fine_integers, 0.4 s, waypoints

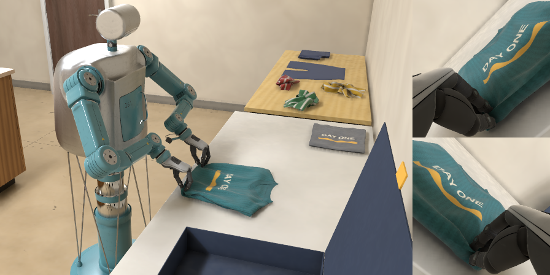R 400 -107 29, 18 0 -98, 98 0 18, 0, tips 13 37 125, 23 50 125, 4 52 126. L 400 111 29, 18 0 -98, -98 0 -18, 0, tips 16 -35 125, 22 -49 125, 3 -49 127. Base. Camera 940 -1561 890, -28 88 -39, 95 30 1
40009,-10725,2921,21277,21281,1861,0,1294,3658,12462,2287,4971,12538,361,5175,12557,40036,11091,2927,-21313,21270,-1905,0,1555,-3454,12526,2247,-4866,12517,341,-4914,12652,0,0,0

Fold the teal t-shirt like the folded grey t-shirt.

40002,-10727,2860,21284,21290,1844,3596,1523,2027,12370,2046,7419,12433,433,7378,12463,40031,11099,2877,-21315,21278,-1892,3531,1534,-2045,12421,2009,-7487,12443,447,-7149,12479,0,0,0
